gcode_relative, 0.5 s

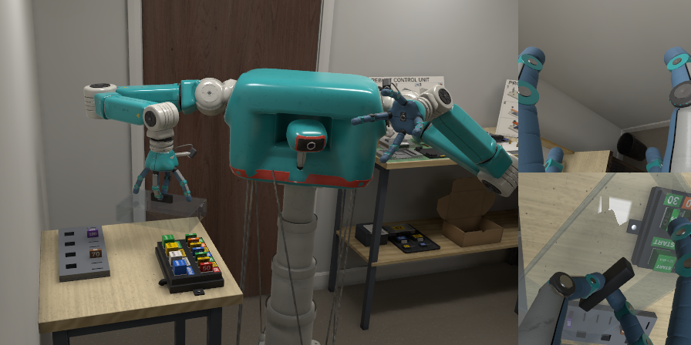R 288 -352 144, -1 0 -100, 99 -13 -1, 6, tips 0 -9 122, 75 0 122, 0 10 122, -76 0 122. L 461 188 420, 82 -57 -11, -57 -82 -5, 126, tips 0 73 123, 73 0 123, 0 -73 123, -73 0 123. Base. Camera 1643 71 705, -94 -11 -33, -14 99 5

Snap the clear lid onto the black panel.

T1 G91 G1 X47.5 Y39.4 Z-0.1 A0.2 B-0.2 C-20.5 S0.0
